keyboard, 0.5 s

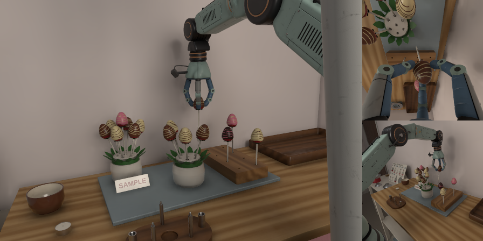R 56 157 960, -1 100 6, 9 -6 99, 36, tips 0 -26 146, 23 13 146, -22 13 146. Base. Camera 415, -1 22 98, 100 5 0

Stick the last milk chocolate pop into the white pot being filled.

> a33 f17 s40 k5 q6 j1 x15
